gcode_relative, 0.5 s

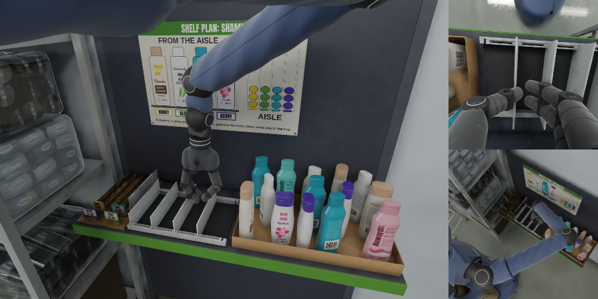R 718 -167 94, 0 4 -100, 1 100 4, 3, tips 0 -12 175, 15 13 178, -15 13 177. Base. Camera 58 -416 605, 87 22 -45, 24 -97 -2

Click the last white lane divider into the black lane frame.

G91 G1 X29.1 Y119.8 Z15.7 A-1.1 B0.0 C0.5 S8.9
M100 (thumb) 0.0 -4.2 1.7
M100 (index) 0.0 2.7 0.2
M100 (middle) 0.0 2.6 1.1
M100 (base) -0.1 -0.1 0.0
